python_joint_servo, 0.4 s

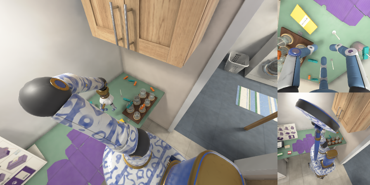R joints -35 36 -64 127 47 45 -63, 395 -114 934, -1 -1 -100, 100 3 -1, 39, tips 0 -28 147, 23 13 146, -24 14 146. Torso joints 572. Base. Head -54 50. Camera -15 89 1592, 38 -52 -77, -81 -59 0
arm.servo_j([-0.602, 0.637, -1.108, 2.222, 0.823, 0.792, -1.093])
arm.gripper.move(0.039)
arm.move_thumb(0.000, -0.028, 0.147)
arm.move_index(0.023, 0.013, 0.146)
arm.move_middle(-0.024, 0.014, 0.146)
torso.move(0.572)
base.move(0.000, 0.000, 0.000)
head.move(-0.942, 0.872)

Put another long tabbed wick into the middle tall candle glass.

arm.servo_j([-0.666, 0.710, -1.038, 2.149, 0.887, 0.802, -0.971])
arm.move_thumb(0.000, -0.028, 0.146)
arm.move_middle(-0.023, 0.013, 0.146)
